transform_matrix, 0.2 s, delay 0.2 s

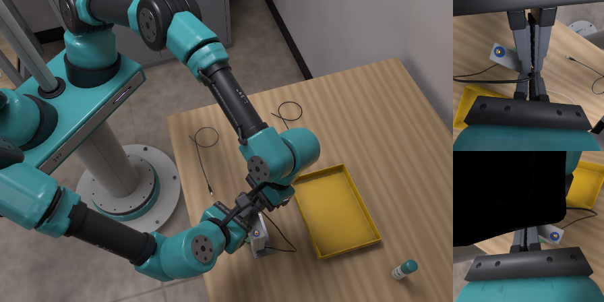R 756 -41 146, 8 82 -57, 99 -10 0, 2. L 765 -3 130, -18 -42 -89, -92 38 1, 7. Camera 931 -277 939, -33 38 -87, 81 58 -6
right matrix: 0.059 0.995 0.084 0.756 0.569 -0.102 0.816 -0.041 0.821 0.000 -0.572 0.146; gripper: 0.002
left matrix: -0.337 -0.924 -0.179 0.765 -0.823 0.382 -0.421 -0.003 0.457 0.005 -0.889 0.130; gripper: 0.007

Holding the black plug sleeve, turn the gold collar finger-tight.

right matrix: 0.059 0.995 0.084 0.756 0.569 -0.102 0.816 -0.040 0.820 0.000 -0.572 0.146; gripper: 0.000
left matrix: -0.273 -0.952 -0.139 0.763 -0.847 0.307 -0.434 -0.003 0.456 -0.001 -0.890 0.130; gripper: 0.022
